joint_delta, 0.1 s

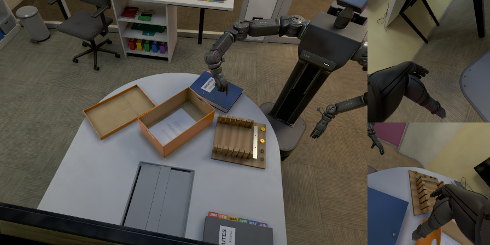R joints 81 57 -84 63 122 -75 -74, 566 -356 936, -1 0 -100, 28 96 0, 60, tips 12 -10 103, 13 89 104, 5 36 62, -9 34 56, -18 32 51. L joints -26 43 -61 83 -68 -42 124, 106 245 502, 0 0 -100, -100 0 0, 81, tips 13 10 103, 18 -89 104, 3 -90 105, -11 -90 102, -24 -88 86. Torso joints 698. Base. Camera 1432 19 1914, -46 -34 -82, -61 79 1

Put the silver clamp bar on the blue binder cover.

R500500500499500500500500t500500501i500500500m500500500r500500500l500500501 L500500500500501500499500 B489470572
